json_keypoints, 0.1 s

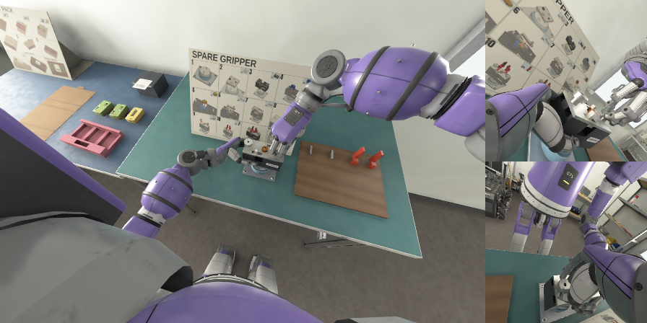R 376 -31 989, 0 0 -100, -81 58 0, 17, tips 15 31 124, 24 62 125, 6 62 124, -10 42 56. L 380 46 920, -4 -98 -19, -100 4 0, 50, tips 16 -14 124, 22 -79 126, 4 -79 125, -12 -79 121. Base. Head 15 61. Camera 85 17 1402, 47 13 -87, 26 -97 0
{"right": {"points": [376.2, -30.9, 1108.9, 390.8, -41.6, 988.8, 361.0, -20.1, 988.9], "thumb": [15.0, 30.7, 124.0], "index": [23.6, 62.3, 125.2], "middle": [6.1, 62.5, 124.4], "ring": [-10.2, 42.1, 56.4]}, "left": {"points": [383.9, 163.9, 942.8, 344.6, 47.6, 919.6, 414.5, 44.9, 919.8], "thumb": [15.7, -13.9, 124.2], "index": [22.2, -78.6, 125.5], "middle": [4.3, -79.1, 124.9], "ring": [-12.1, -78.8, 121.4]}, "base": [0.0, 0.0, 0.000], "head": [0.262, 1.065]}

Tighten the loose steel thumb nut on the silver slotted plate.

{"right": {"points": [375.6, -30.8, 1108.7, 384.2, -37.4, 988.7, 367.5, -23.7, 988.7], "thumb": [18.0, 48.2, 118.0], "index": [22.1, 53.8, 122.2], "middle": [5.7, 54.2, 121.5], "ring": [-10.2, 42.6, 55.8]}, "left": {"points": [383.6, 163.9, 941.6, 352.0, 47.3, 918.2, 406.8, 45.3, 918.2], "thumb": [16.4, -51.0, 114.2], "index": [21.1, -57.5, 121.5], "middle": [4.3, -68.1, 122.1], "ring": [-12.0, -74.7, 121.3]}, "base": [0.0, -0.1, 0.000]}
